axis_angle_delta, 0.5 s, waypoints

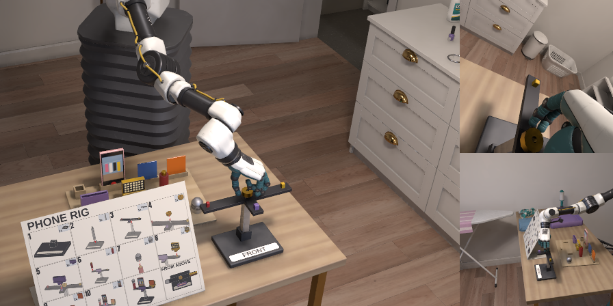R 477 -618 188, 0 0 -100, 93 36 0, 36, tips 15 22 125, 24 72 125, 6 72 125, -10 40 66, -21 39 60. Base. Camera 660 -2100 1373, -13 80 -58, 98 20 5

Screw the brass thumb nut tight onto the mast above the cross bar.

position: 0.0 0.0 0.0; rotation: -0.58 0.19 -0.79 0.1; gripper: 2.4; thumb: 0.1 0.4 0.0; index: 0.0 -0.5 0.0; middle: 0.0 -1.0 0.0; ring: 0.0 0.0 -0.1; little: 0.0 0.0 0.0
base: 0.0 0.0 0.0
